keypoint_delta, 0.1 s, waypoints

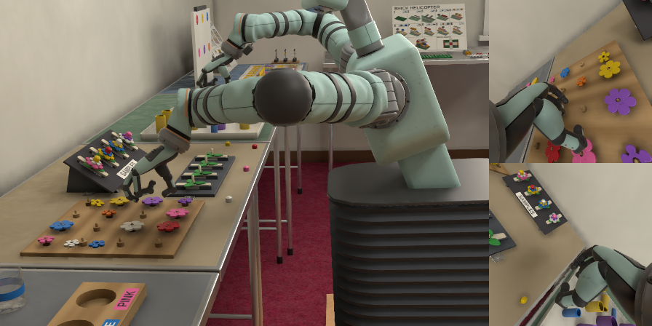R -97 301 1774, 0 100 0, -100 0 -4, 17, tips 14 18 90, 14 60 91, 6 36 62. L -204 409 1188, 0 100 2, 91 -1 42, 30, tips 13 -10 91, 13 -69 91, 5 -36 62. Base. Camera 453, -1 28 96, 100 4 0

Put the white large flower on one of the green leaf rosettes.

R500500500496500499505500499i500500500m500500499 L481500451490501505513501486t500500500i500500500m500500500 B501500500
